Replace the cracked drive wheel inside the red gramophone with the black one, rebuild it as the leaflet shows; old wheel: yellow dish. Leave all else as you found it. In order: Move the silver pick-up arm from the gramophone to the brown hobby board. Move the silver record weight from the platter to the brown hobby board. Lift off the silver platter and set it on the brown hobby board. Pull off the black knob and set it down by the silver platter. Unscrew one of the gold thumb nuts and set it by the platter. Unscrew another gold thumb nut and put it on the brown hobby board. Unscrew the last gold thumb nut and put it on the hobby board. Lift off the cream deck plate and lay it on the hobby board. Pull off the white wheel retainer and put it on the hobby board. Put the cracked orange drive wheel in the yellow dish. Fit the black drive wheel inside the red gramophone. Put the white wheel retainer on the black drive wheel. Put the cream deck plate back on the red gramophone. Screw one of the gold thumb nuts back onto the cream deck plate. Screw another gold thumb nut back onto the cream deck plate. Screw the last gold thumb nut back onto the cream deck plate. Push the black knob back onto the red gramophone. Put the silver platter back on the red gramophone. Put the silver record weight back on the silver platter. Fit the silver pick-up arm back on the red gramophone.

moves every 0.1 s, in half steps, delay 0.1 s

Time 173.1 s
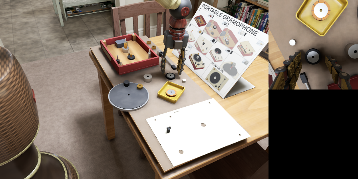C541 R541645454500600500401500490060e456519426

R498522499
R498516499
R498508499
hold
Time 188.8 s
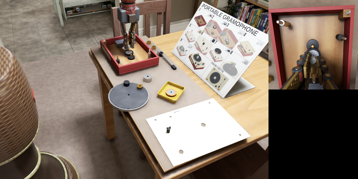C541 R491636494500600500409500458014e429496448

hold
hold
R499496496
hold
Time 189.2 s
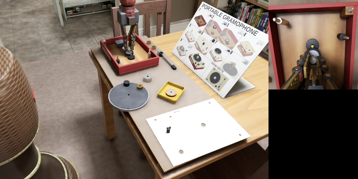C541 R491638495500600500409500458014e430497448

hold
hold
R501496496
hold
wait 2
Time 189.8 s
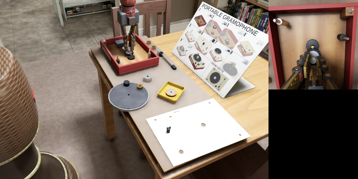C541 R491638494500600500409500458014e430497448

hold
R497498497
R497502497
R498504499
R499506498
R499506498
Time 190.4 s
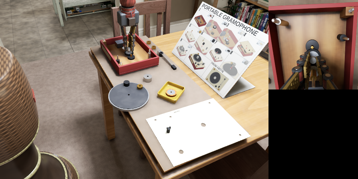C541 R491639495500600500409500458014e430498448

R499506496
R497506497
R499504498
hold
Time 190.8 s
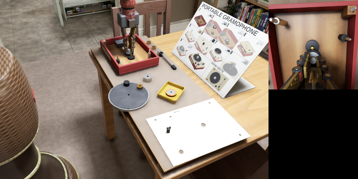C541 R491641494500600500409500458014e431499449

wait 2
R499500498
R499502498
R498506499
R497508497
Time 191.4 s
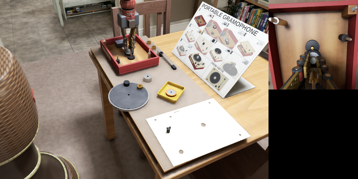C541 R491641494500600500409500458014e431499449

R497512497
R499514496
R499516496
R497514497
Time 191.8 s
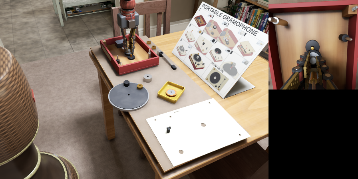C541 R491642495500600500409500458014e431500449

hold
hold
R497506497
R497498497500500500513
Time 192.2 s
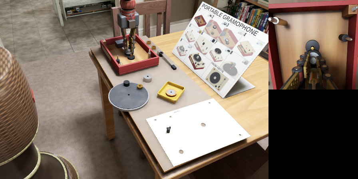C541 R491642495500600500409500458014e431500449

R497496497
hold
hold
hold
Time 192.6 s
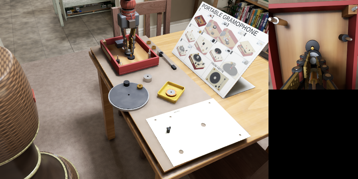C541 R491642494500600500409500458018e431500449

hold
hold
hold
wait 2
R499478498
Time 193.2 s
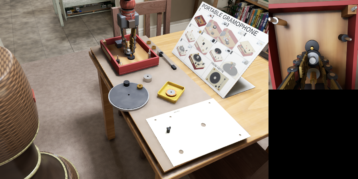C541 R491642494500600500409500458027e431499449

R499460498500500500497
R501452496
R500458485
R509466466
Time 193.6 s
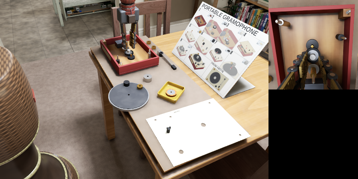C541 R491635494500600500409500458027e429496447

R517476441
R525486417
R529494401
R531498394
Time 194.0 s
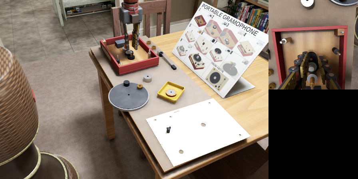C541 R496631478500600500409500458024e430490438

R529500393
R529502395500500500500
R529502395
R529504395
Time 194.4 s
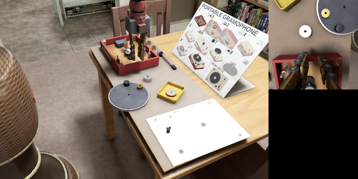C541 R502632459500600501409500458024e433489429

R531504394
R529506395
R529506395
R530506397
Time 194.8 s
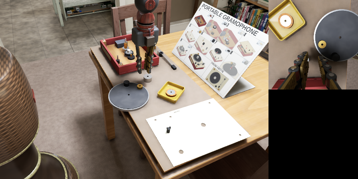C541 R509634434500600501409500458024e439490415

R530506397
R530506397
R530506397
R530506397
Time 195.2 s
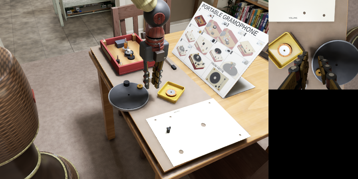C541 R516635414500600501409500458024e442491406

R528506397
R528504397
R528504397
R528502403
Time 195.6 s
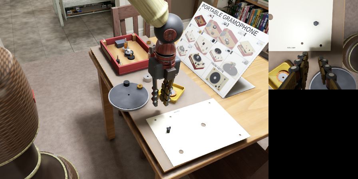C541 R523637390499600501409500458024e447497391

R524502413
R518500435
R509500456
R503496481
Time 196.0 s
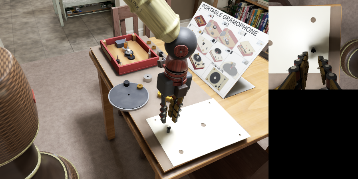C541 R528638376499600501409500458024e449500384

hold
hold
hold
hold
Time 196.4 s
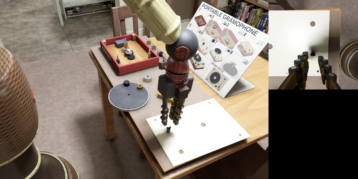C541 R528638374500600500409500458024e449500383

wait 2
R497496503
hold
R497496503
hold
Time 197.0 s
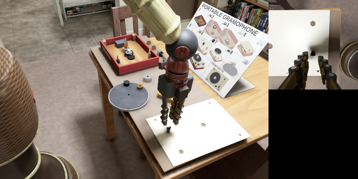C541 R528638374500600500409500458024e449500383

hold
R498506501500506500500
R499518498500510500500
R499528498
R500528500
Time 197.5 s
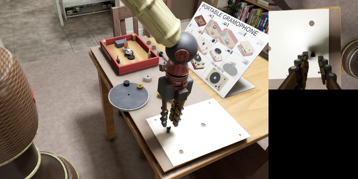C541 R528641374500600500408500462024e450502383

R498530501
R496528501
R496524501
R496516501
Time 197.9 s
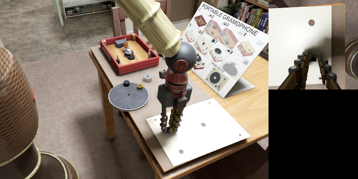C541 R528648374499600500407499462024e452507383

R498506501
hold
hold
R496496501500500500476
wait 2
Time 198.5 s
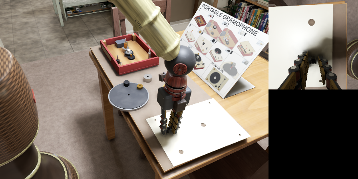C541 R528650374499600500407500462024e453508383

hold
hold
hold
hold
hold
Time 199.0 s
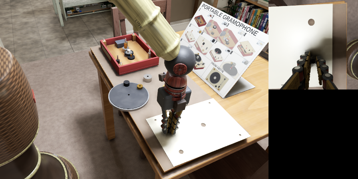C541 R528650374499600500408500462013e453508383

hold
hold
hold
hold
R498494501503500495500
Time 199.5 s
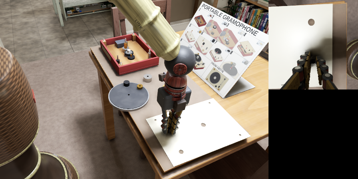C541 R528650374499600500407500462013e453508383

R498494501504498491500
R498492501503498489500
R498488501503498489500
R498478501
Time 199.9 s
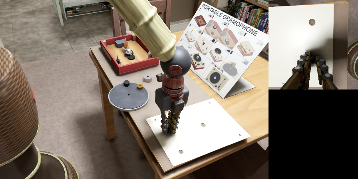C541 R528650374504600502408505461013e451506382

R500468500
R499460502501498496500
R497456505501494496500
R495454512500488494500
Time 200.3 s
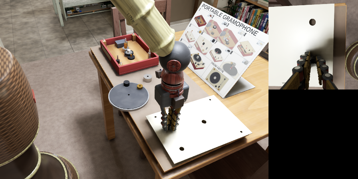C541 R528644374505600503409506459013e449502382

R494452522501482496500
R485456535501478498500
R483458546499476498500
R480460557499472496500
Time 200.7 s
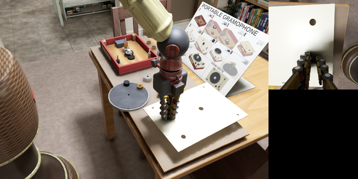C541 R526636381505600503416506445013e445495386

R477460568501466498500
R473462578501464498500
R471464583501462498500
R470468587501460498500
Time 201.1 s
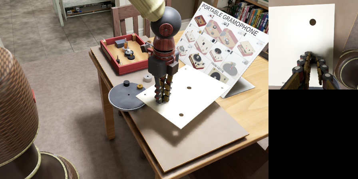C541 R521630394504600503431506428013e442490392

R472468586502462499500
R470472587502462499500
R472474586504460499500
R470476587504460499500
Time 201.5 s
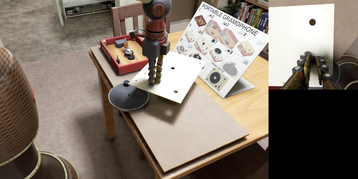C541 R514624415503600504458504409013e436484403

R470478587504462499500
R468480589504462499500
R468480589504462499500
R468482589506460498500
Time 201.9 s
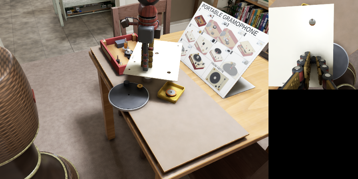C541 R508621434501600504486504401013e432482412

R470486587506460500500
R470488587506462500500
R469488585504462501500
R472490578506466498500
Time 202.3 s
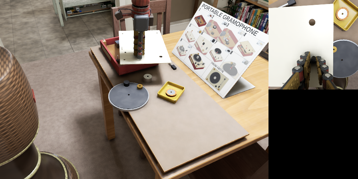C541 R502620452499600504515504401013e429481421

R476494571506468500500
R478498558506474500500
R484500548506478500500
R485502537506482500500
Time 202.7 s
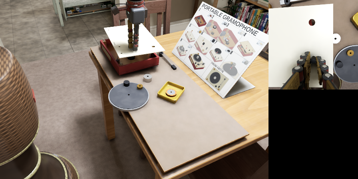C541 R497621466498600505535505407013e427482428

R489502528504486501500
R493506519504490501500
R494508510506492500500
R496504501
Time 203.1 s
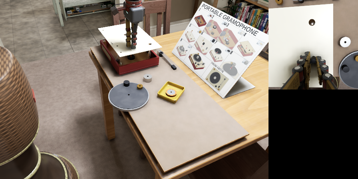C541 R496623471498600505543506410013e427484430

hold
hold
R499494498505500503500
hold
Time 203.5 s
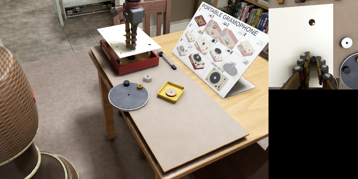C541 R495623471498600506544507410013e428484430

hold
hold
hold
R497492497
